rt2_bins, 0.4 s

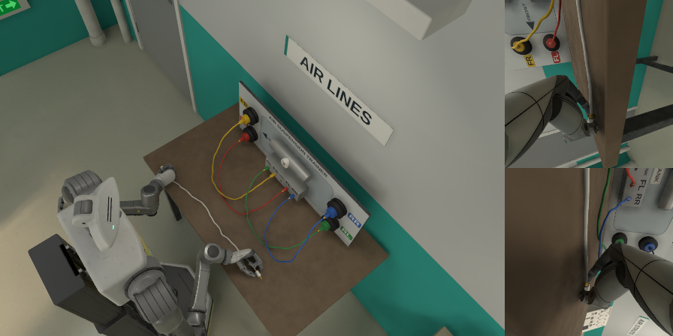R 450 -259 791, 12 -84 -54, 99 14 1, 11, tips 15 31 134, 16 69 136, 7 47 80, -11 44 71. L 392 408 791, 15 84 -52, -98 17 -1, 11, tips 15 -31 134, 16 -70 136, 7 -47 80, -11 -43 71. Base. Camera 131 -603 2493, 31 39 -87, 80 -61 1

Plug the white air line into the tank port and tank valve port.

0 128 128 126 128 128 128 234 128 127 127 129 124 128 128 128 128 128 128 128 127 128 127 128 128 128 255 128 126 128 128 131 128 128 128 128 128 128 128 128 128 128
